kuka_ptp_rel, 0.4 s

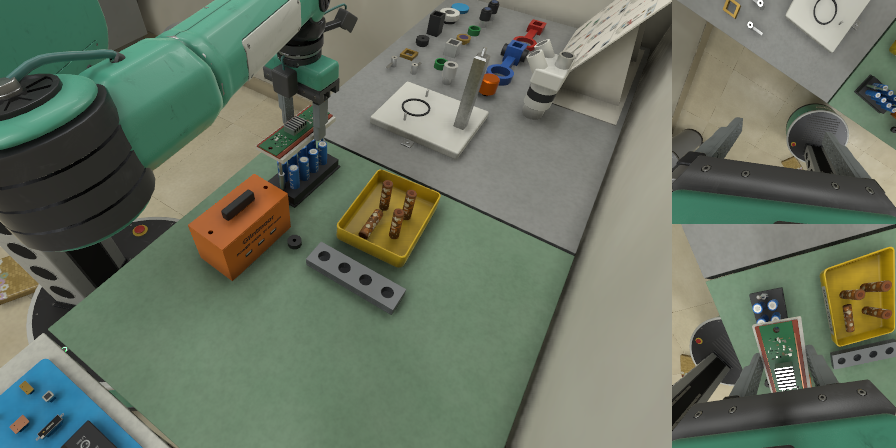R joints 101 13 -95 96 -80 86 18, 537 43 156, 1 1 -100, 90 -44 1, 57. L joints 120 70 -94 109 109 -110 42, 479 403 304, 0 0 -100, 0 -100 0, 110. Torso joints 527. Camera 686 -494 582, -10 62 -78, 98 19 3

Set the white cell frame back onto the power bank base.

R: PTP_REL {A1 -2.88, A2 -5.59, A3 -1.23, A4 -4.39, A5 -1.12, A6 -1.31, A7 0.79}
R: GRIP(46.6)
L: PTP_REL {A1 0.03, A2 -0.10, A3 0.01, A4 0.06, A5 0.04, A6 -0.01, A7 0.16}
